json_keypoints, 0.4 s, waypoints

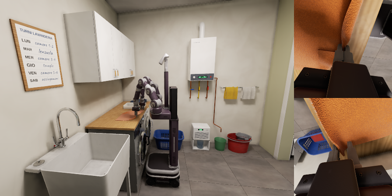R 316 -341 903, 2 -21 -98, 100 -9 4, 23. L 350 -12 905, 5 0 -100, -99 9 -5, 5. Base. Camera -42 1655 1484, 14 -97 -19, -99 -13 -3
{"right": {"points": [313.0, -316.4, 1020.5, 294.6, -339.5, 902.3, 337.3, -343.2, 904.1]}, "left": {"points": [344.3, -12.2, 1024.9, 337.4, -10.8, 904.4, 362.4, -13.1, 905.6]}, "base": [0.0, 0.0, 0.000]}

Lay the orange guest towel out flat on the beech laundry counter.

{"right": {"points": [310.2, -316.5, 1020.5, 286.7, -339.3, 902.0, 339.8, -343.9, 904.4]}, "left": {"points": [344.5, -12.2, 1024.9, 339.7, -11.0, 904.6, 359.6, -12.9, 905.5]}, "base": [-0.1, 0.1, 0.000]}
